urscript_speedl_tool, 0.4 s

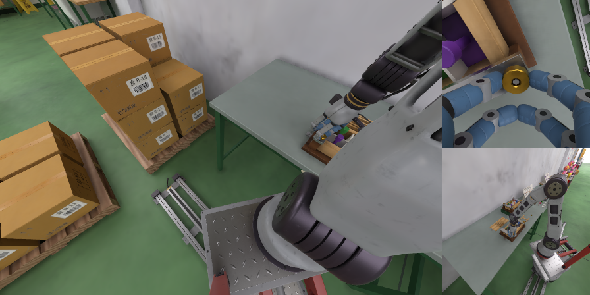R 365 423 352, -5 99 11, -93 -1 -36, 22, tips 18 -19 146, 18 19 146, -18 6 141, -18 -5 141. Base. Camera 519, 0 83 56, 100 0 0

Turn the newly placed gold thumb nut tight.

speedl(in_tool([0.009, -0.025, -0.001, 0.20, 0.00, 1.61]), a=5)
rq_move(243)
set_thumb([0.000, 0.000, 0.000])
set_index([0.000, -0.002, 0.000])
set_middle([0.000, 0.000, 0.000])
set_ring([0.000, 0.000, 0.000])
set_base([0.000, 0.000, 0.000])
